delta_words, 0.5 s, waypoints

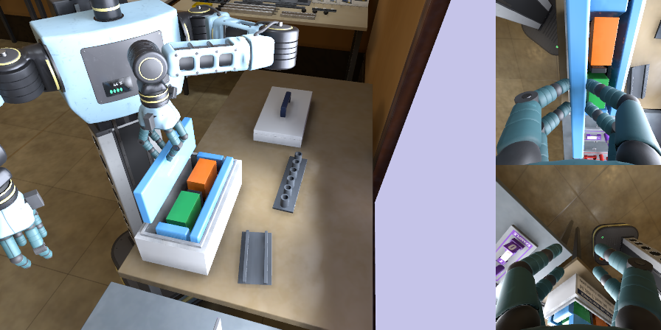R -413 546 377, 0 100 0, -55 0 83, 41, tips 19 -29 131, 19 29 131, -19 29 131, -19 -29 131. L -193 501 615, 0 100 0, 97 0 -24, 15, tips 18 15 130, 19 -16 130, -19 -16 130, -19 15 130. Base. Camera 735, 0 66 75, 100 0 0

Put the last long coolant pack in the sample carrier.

R right 0i500500500m500500500r500500500 L down 56 away 1 tipleft 1 close 15t500475486i500540472m500540472r500462474 B500500500
